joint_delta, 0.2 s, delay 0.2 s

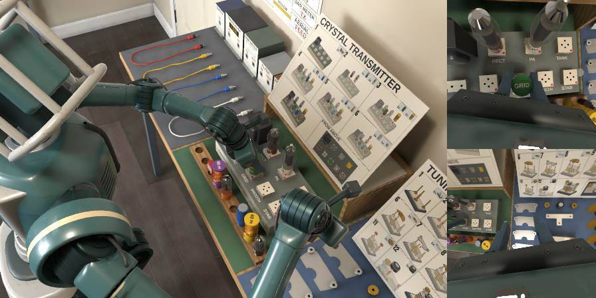R joints 50 53 -18 108 -115 99 15, 520 -329 272, 53 14 -83, 26 -97 0, 48. L joints 58 13 -63 94 -145 90 50, 534 -8 106, 47 -13 -87, -26 -97 0, 31. Torso joints 364. Base. Camera 118 -671 1080, 27 59 -76, 91 -42 0

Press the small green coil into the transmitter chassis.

R498500500500499498500500 L501500502501502503500515 B500500500
